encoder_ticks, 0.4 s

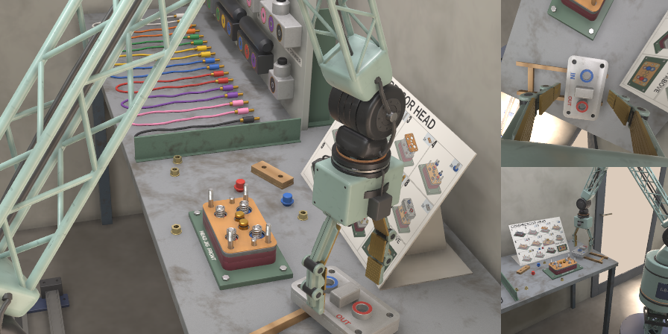R joints 108 34 120 0 26 -88, -163 -615 75, 0 0 -100, -35 -94 0, 122. Torso joints 99. Base. Camera -591 392 930, 45 -74 -50, -84 -54 3
3272,2438,3416,2053,2340,1050,122,99,0,0,2048

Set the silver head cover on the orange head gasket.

3272,2449,3420,2053,2325,1051,122,99,0,0,2048
